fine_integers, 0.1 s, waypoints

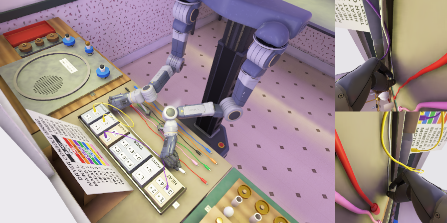R 514 -276 12, 2 -82 -57, 100 0 3, 0, tips 14 39 125, 16 54 126, 6 44 69, -10 40 61, -21 40 55. L 516 210 11, -5 82 -58, -100 -8 -4, 0, tips 14 -40 124, 16 -55 127, 7 -44 70, -9 -40 62, -21 -40 56. Base. Camera 883 437 920, -47 -41 -78, -71 70 7
51385,-27645,1177,16454,16195,-8310,0,1413,3929,12471,1629,5445,12635,609,4373,6922,-977,4022,6132,-2076,4009,5530,51592,20994,1137,-17306,15583,8567,0,1390,-4048,12448,1597,-5527,12659,656,-4402,7013,-949,-4017,6191,-2073,-3966,5588,0,0,0

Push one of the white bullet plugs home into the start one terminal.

51384,-27392,2097,16452,16227,-8302,0,1620,5226,12035,1829,4045,12135,608,4373,6718,-981,4019,5916,-2076,4009,5330,51615,20794,2063,-17146,15652,8625,54,1590,-5148,12048,1897,-4027,12159,656,-4402,6713,-949,-4017,5891,-2085,-3946,5435,38,-23,8
